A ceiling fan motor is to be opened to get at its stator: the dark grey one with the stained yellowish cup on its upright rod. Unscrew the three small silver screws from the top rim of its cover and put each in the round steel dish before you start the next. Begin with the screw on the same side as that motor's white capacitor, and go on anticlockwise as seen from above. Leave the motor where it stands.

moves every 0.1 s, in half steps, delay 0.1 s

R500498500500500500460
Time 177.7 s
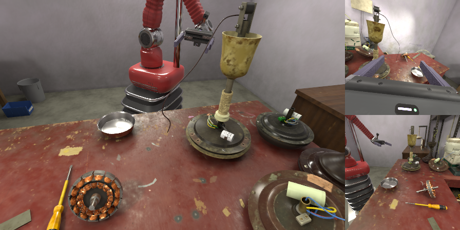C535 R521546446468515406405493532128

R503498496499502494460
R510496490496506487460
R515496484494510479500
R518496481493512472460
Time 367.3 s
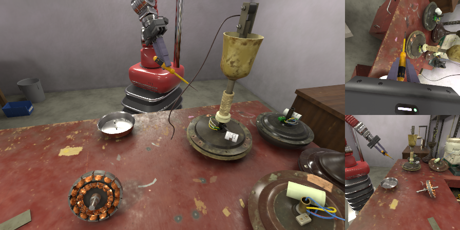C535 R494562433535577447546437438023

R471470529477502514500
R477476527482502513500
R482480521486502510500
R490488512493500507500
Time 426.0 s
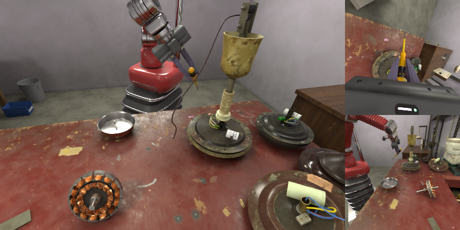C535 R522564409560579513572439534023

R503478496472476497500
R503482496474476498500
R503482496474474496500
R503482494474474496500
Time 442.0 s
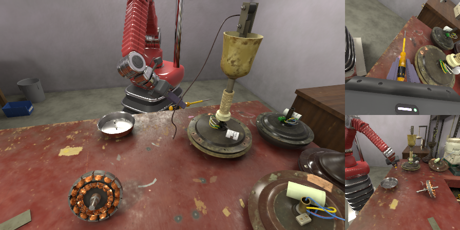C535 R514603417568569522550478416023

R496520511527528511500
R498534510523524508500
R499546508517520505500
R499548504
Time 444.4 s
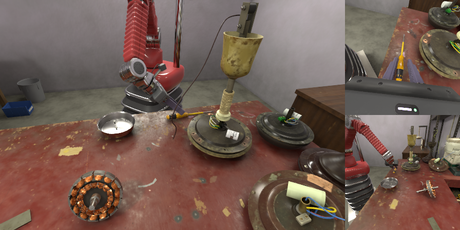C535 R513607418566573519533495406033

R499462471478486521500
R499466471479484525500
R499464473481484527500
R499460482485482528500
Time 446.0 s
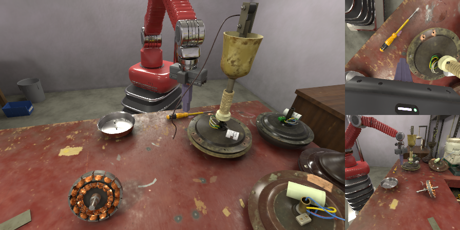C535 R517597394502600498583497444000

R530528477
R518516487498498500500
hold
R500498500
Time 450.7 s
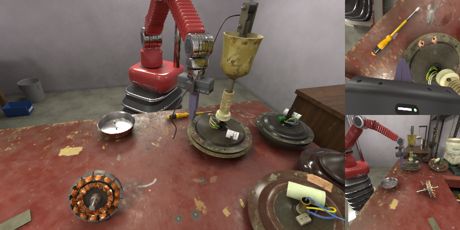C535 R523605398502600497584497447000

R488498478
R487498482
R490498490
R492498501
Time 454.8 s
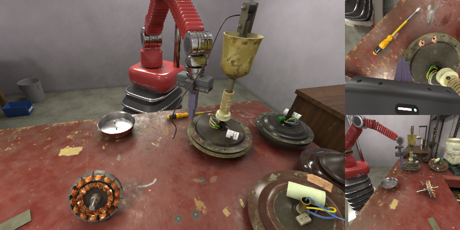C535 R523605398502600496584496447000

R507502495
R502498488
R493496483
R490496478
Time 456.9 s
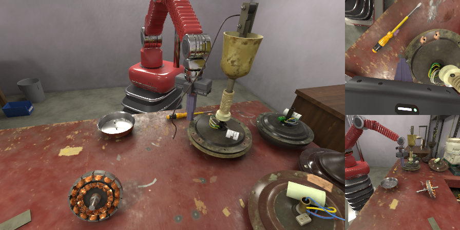C535 R522605398502600497584496447000

R508498514
R500498502
hold
hold
R501498496
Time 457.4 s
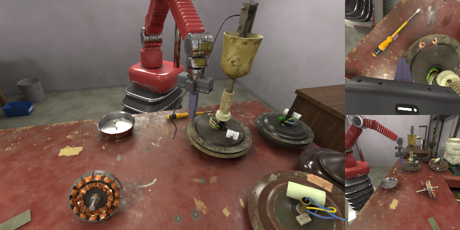C535 R523605399502600496584496447000

R501498494
R503498492
R503498492
R500498490
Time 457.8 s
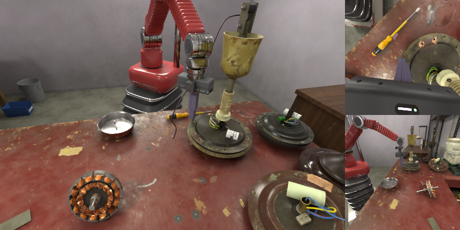C535 R523605398502600497584496447000

R493498483
R488498476
R488498476
R488498486
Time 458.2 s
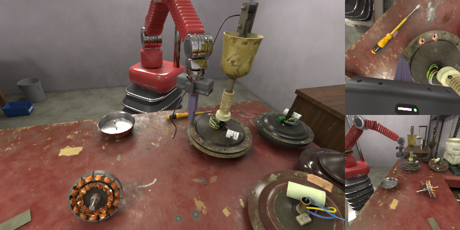C535 R522605396502600497584497447000

R492498499
R505498519
R517496531
R521496522
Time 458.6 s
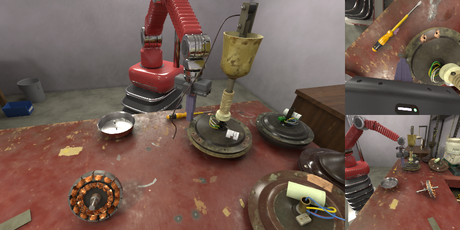C535 R521605396502600497584496447000

R513496504
R502498490
R493498483
R488498474
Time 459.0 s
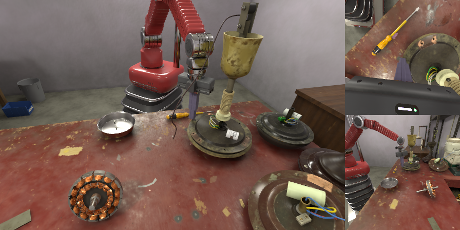C535 R523605398502600497585497447000

R486500473
R488500486
R490500498
R501500518
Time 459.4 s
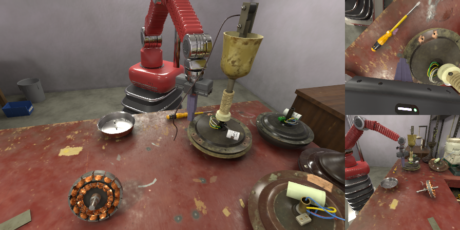C535 R521605394502600497585496447000

R515498531
R520496524
R513496504
R502498488
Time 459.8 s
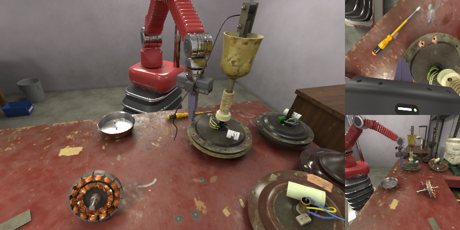C535 R523605398502600496584496447000

R493498483
R488498476
R486498475
R488498486
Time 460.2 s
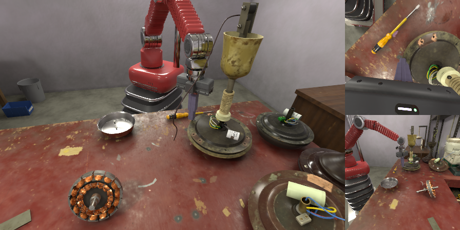C535 R522605395502600497585497447000

R492498501
R505498519
R515496531
R521496522
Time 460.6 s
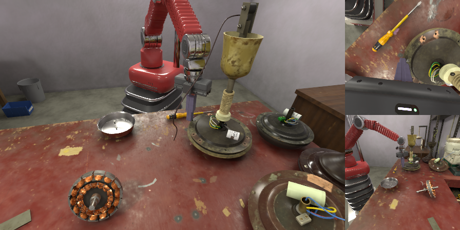C535 R521605396502600497584496447000

R513496504
R502498490
R491498482
R488498478
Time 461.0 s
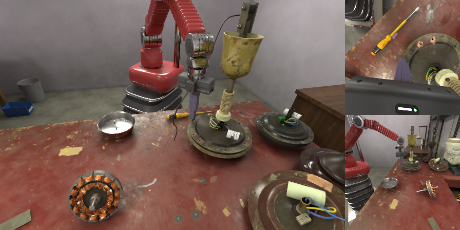C535 R523605397502600497584497447000

R487498480
R488498490
R491498503
R504498523
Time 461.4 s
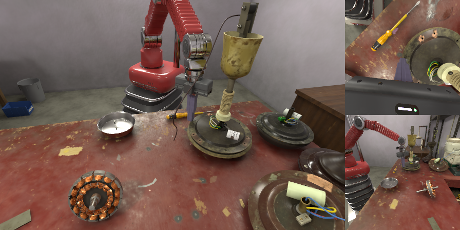C535 R521605394502600497584496447000

R518498536
R517498529
hold
hold
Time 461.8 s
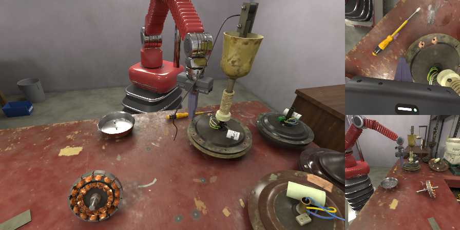C535 R523605399502600496584496447000

hold
R499498494
R498498487
R500498488
R503498492
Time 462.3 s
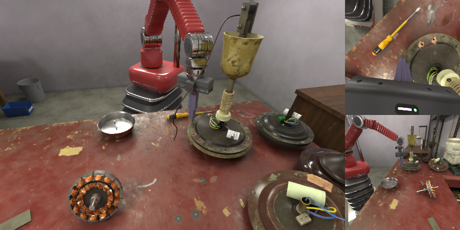C535 R523605397502600497584496447000

R500498490
R493498483
R488498476
R488498476
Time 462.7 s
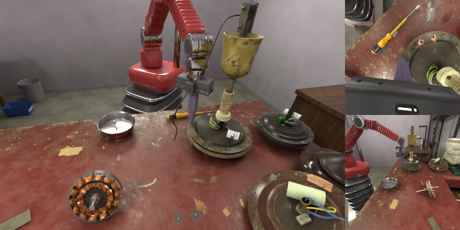C535 R522605395502600497585497447000

R488498486
R492498499
R505498519
R517496533
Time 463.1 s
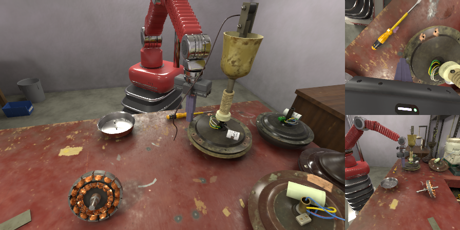C535 R520605394502600497584497447000

R520496524
R513498504
R502498488
R493498483
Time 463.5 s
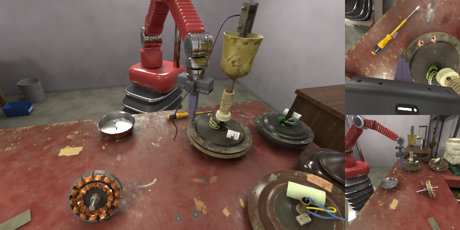C535 R523605397502600497584497447000

R488498476
R488498476
R488498486
R492498501
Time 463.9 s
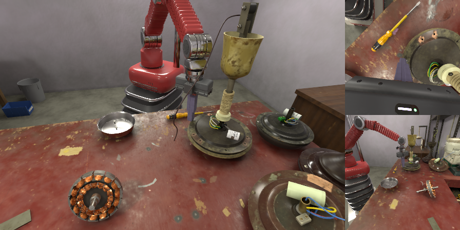C535 R521605393502600497585497447000

R504498521
R516496535
R517496529
hold
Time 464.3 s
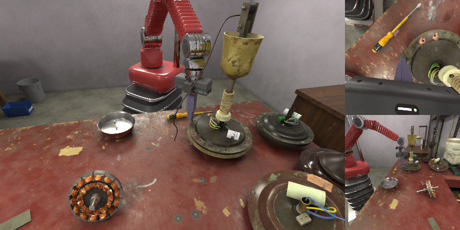C535 R522605398502600496584496447000

hold
hold
R499498496
R499498492
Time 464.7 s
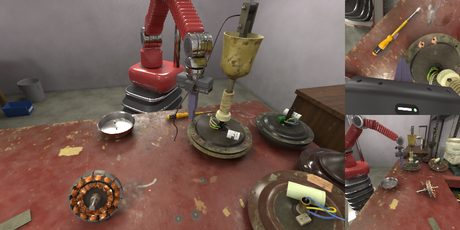C535 R522605398502600496584496447000

R501498492
R505498493
R500496488
R493498483
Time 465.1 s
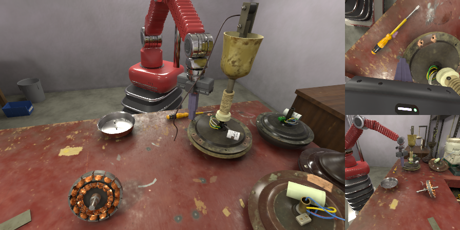C535 R523605396502600497584497447000

R488498476
R487498480
R488498490
R490498498
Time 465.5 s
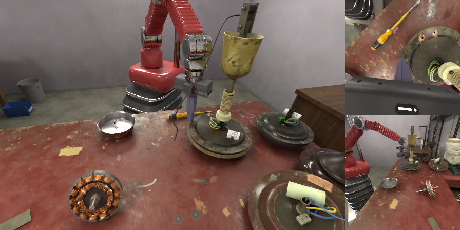C535 R520605393502600497585497447000

hold
R498496502
hold
hold
R500490502
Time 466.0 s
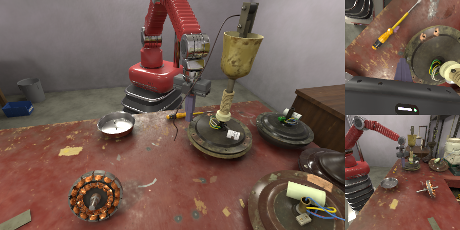C535 R519605393502600497584496447000

R500482502500502500516
R500484502503508496500
R502492502506516491500
R503496505507522485500
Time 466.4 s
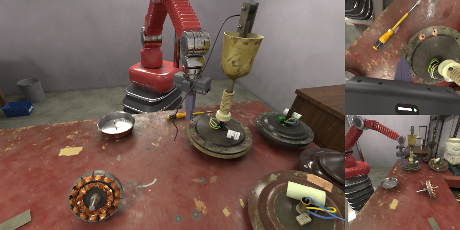C535 R519602393503600498582496444000

R507492505509526483500
R505492505509530481500
R505492505510532479500
R505492505510532479500
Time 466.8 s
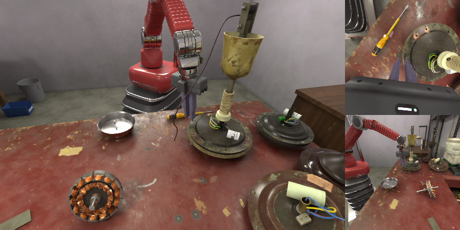C535 R520602394514599501571491430016

R508492503512532480500
R508494503512532480500
R508492503510532479500
R506494501510532479500
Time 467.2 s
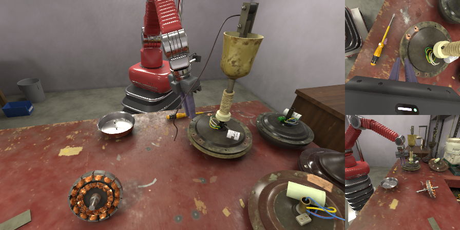C535 R521601395530595504549488414016

R508496499510532479500
R509498495510532479500
R509498495510532479500
R509500495510532479500
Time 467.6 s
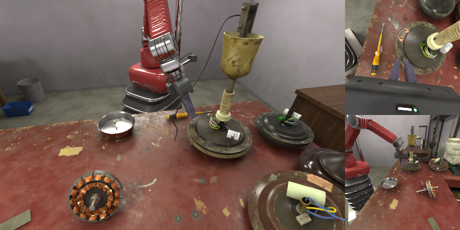C535 R523600394544590501527488404016

R507498495510532479500
R509498497510532479500
R507498495509532481500
R507498495509528483500
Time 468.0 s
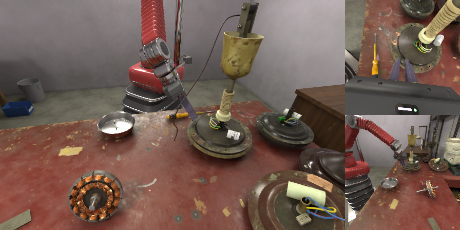C535 R525601394555583497506492400016

R507498497509526485500
R506498499506520487500
R505498497504516489500
hold
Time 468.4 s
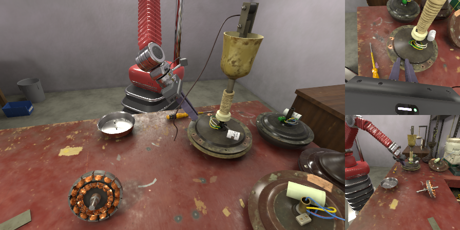C535 R526601393563577490486499401016

hold
R500496502500500500500
hold
hold
R500498500
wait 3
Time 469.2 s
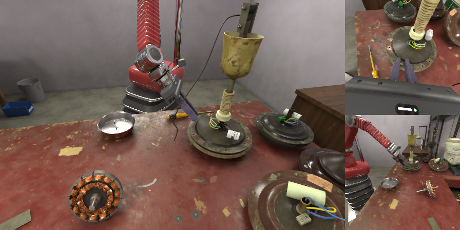C535 R526601393564576489483500401016

R506504501
R508510501
R508512501
R502508500
hold
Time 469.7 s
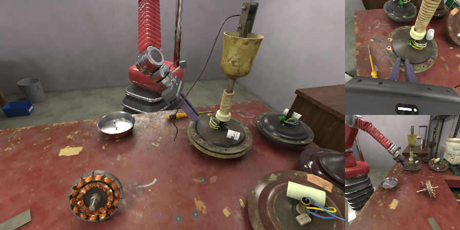C535 R527603393564576489483500401016

R500500500
hold
hold
R500498500
hold
R500498500500500500496
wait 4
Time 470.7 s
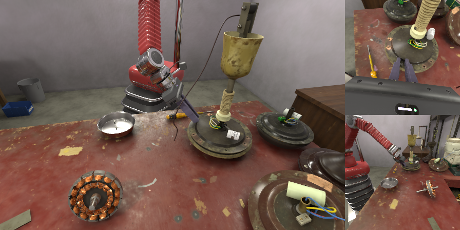C535 R527604393564576489483500401016

hold
R500498502500500500497
R500498502500500500497
hold
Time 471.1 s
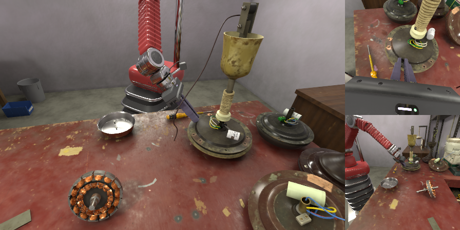C535 R527604393564576489483500401010

R500498500500500500497
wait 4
R500494500
R500490500
R502486500
R502482500
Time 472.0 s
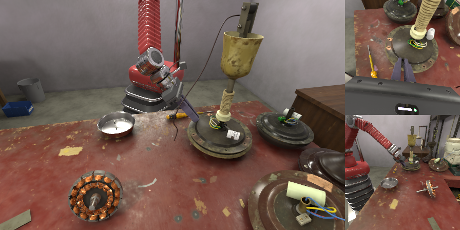C535 R527603393564576489483500401009

R500476502
R500472502
R500480500
hold
